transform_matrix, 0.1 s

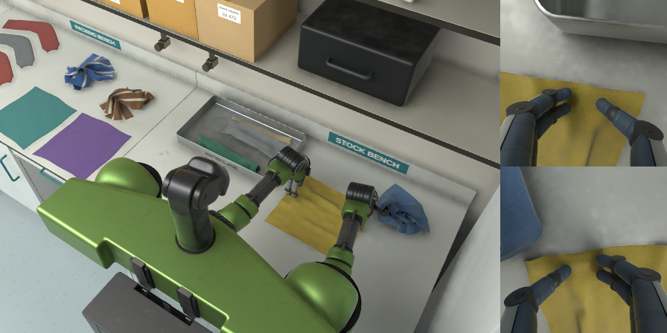R 695 -119 20, 0 0 -100, -100 4 0, 32, tips 0 -25 145, 12 24 147, -12 24 147. L 700 130 20, 0 0 -100, 100 1 0, 32, tips 0 25 145, 12 -24 146, -12 -24 147. Base. Camera -278 -325 1437, 53 36 -77, 55 -84 -1
right matrix: -0.043 -0.999 0.004 0.695 -0.999 0.043 0.001 -0.119 -0.001 -0.004 -1.000 0.020; gripper: 0.032; thumb: 0.000 -0.025 0.145; index: 0.012 0.024 0.147; middle: -0.012 0.024 0.147
left matrix: -0.012 1.000 -0.001 0.700 1.000 0.012 0.001 0.130 0.001 -0.001 -1.000 0.020; gripper: 0.032; thumb: 0.000 0.025 0.145; index: 0.012 -0.024 0.146; middle: -0.012 -0.024 0.147
base: 0.000 0.000 0.000

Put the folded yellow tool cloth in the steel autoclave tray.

right matrix: -0.043 -0.999 0.005 0.695 -0.999 0.043 0.001 -0.119 -0.001 -0.005 -1.000 0.018
left matrix: -0.014 1.000 0.001 0.699 1.000 0.014 0.002 0.130 0.002 0.001 -1.000 0.019; gripper: 0.031; thumb: 0.000 0.025 0.146; index: 0.012 -0.024 0.147
